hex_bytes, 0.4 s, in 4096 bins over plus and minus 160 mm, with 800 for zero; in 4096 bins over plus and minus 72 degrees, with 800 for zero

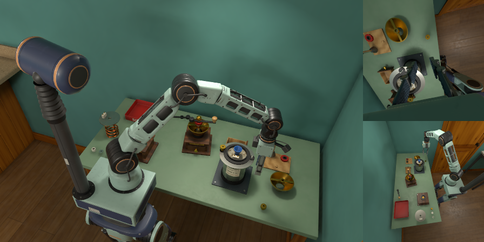R 342 1031 816, -1 100 0, -28 0 -96, 41. Base. Camera 1274, 0 68 73, 100 -1 0

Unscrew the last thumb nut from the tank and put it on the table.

4315956F4800803939B30800800800
